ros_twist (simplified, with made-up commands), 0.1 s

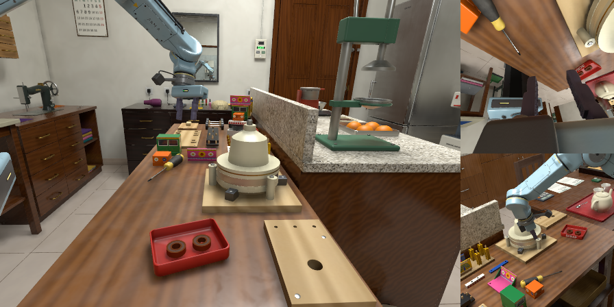R 602 113 192, -21 -22 -95, 55 -83 7, 39. Base. Camera 323 -576 312, 53 79 -31, 84 -55 2

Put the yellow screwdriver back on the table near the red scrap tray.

twist: {linear: {x: -0.053, y: 0.149, z: -0.187}, angular: {x: 0.34, y: -0.31, z: 0.29}}
gripper: {position: 0.038}
cmd_vel: {linear: {x: 0.000, y: 0.000}, angular: {z: 0.00}}
